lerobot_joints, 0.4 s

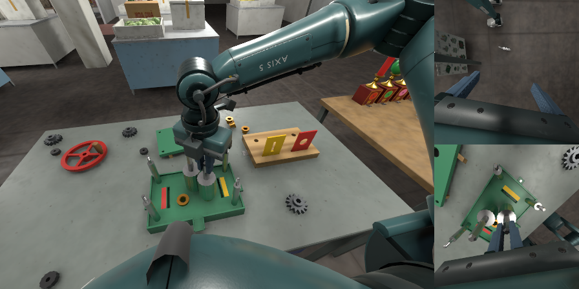R joints 117 21 -110 114 -71 73 -56, 360 -39 980, 1 -1 -100, -62 -79 0, 13. L joints 93 129 -114 62 100 -87 7, -60 692 832, -9 -29 -95, -96 26 1, 110. Torso joints 372. Base. Head -12 45. Camera 110 -16 1302, 70 -14 -70, -20 -98 0
{"right_j1.pos": 116.9, "right_j2.pos": 20.8, "right_j3.pos": -109.7, "right_j4.pos": 114.1, "right_j5.pos": -70.7, "right_j6.pos": 72.6, "right_j7.pos": -56.1, "right_grip.pos": 12, "left_j1.pos": 92.6, "left_j2.pos": 128.8, "left_j3.pos": -113.9, "left_j4.pos": 62.2, "left_j5.pos": 100.5, "left_j6.pos": -87.4, "left_j7.pos": 6.8, "left_grip.pos": 100, "t1.pos": 371.5, "forward.pos": 0.0, "left.pos": 0.0, "turn_left.pos": 0.0, "pan.pos": -11.6, "tilt.pos": 44.7}

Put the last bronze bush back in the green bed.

{"right_j1.pos": 116.7, "right_j2.pos": 20.7, "right_j3.pos": -109.9, "right_j4.pos": 114.4, "right_j5.pos": -71.2, "right_j6.pos": 72.4, "right_j7.pos": -55.6, "right_grip.pos": 0, "left_j1.pos": 92.6, "left_j2.pos": 128.8, "left_j3.pos": -114.0, "left_j4.pos": 62.1, "left_j5.pos": 100.5, "left_j6.pos": -87.3, "left_j7.pos": 6.7, "left_grip.pos": 100, "t1.pos": 371.9, "forward.pos": 0.0, "left.pos": 0.0, "turn_left.pos": 0.0, "pan.pos": -11.5, "tilt.pos": 44.7}
